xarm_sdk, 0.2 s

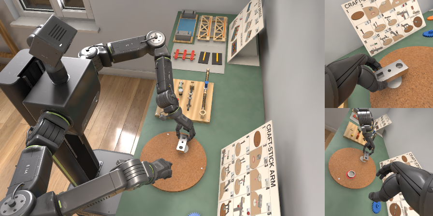R 479 -241 197, 0 0 -100, 56 83 0, 47, tips 13 10 104, 20 69 106, 5 69 105, -9 34 55, -18 33 50. L 530 23 47, -2 -34 -94, -100 8 -1, 29, tips 13 -18 104, 20 -59 105, 5 -60 105, -9 -36 47, -18 -35 43. Base. Camera 604 -599 1014, -16 62 -77, 98 20 -5
right.set_servo_cartesian([478.7, -241.4, 197.3, 179.8, 0.2, 146.1])
right.set_gripper_position(491)
right.move_thumb(12.8, 9.7, 104.4)
right.move_index(20.3, 68.9, 105.6)
right.move_middle(5.4, 68.8, 105.2)
right.move_ring(-8.5, 33.8, 55.4)
right.move_little(-17.9, 32.6, 50.0)
left.set_servo_cartesian([530.0, 22.6, 47.0, -179.5, -19.8, -94.5])
left.set_gripper_position(304)
left.move_thumb(12.8, -18.0, 104.3)
left.move_index(20.1, -59.2, 105.1)
left.move_middle(5.4, -59.6, 104.9)
left.move_ring(-8.7, -36.1, 46.8)
left.move_little(-18.2, -35.3, 42.5)
base.move(0.0, 0.0, 0.0)

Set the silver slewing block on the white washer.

right.set_servo_cartesian([478.7, -241.4, 197.2, 179.9, 0.2, 146.1])
right.set_gripper_position(494)
right.move_thumb(12.7, 9.8, 104.5)
right.move_index(20.2, 69.1, 105.6)
right.move_ring(-8.6, 33.8, 55.0)
right.move_little(-17.7, 32.6, 50.0)
left.set_servo_cartesian([530.4, 22.6, 39.3, -179.5, -19.9, -94.5])
left.set_gripper_position(151)
left.move_thumb(14.6, -37.8, 99.3)
left.move_index(18.9, -49.6, 103.2)
left.move_middle(5.0, -51.3, 102.6)
left.move_ring(-9.0, -35.5, 47.4)
left.move_little(-17.9, -35.3, 42.6)
base.move(0.0, -0.1, 0.0)
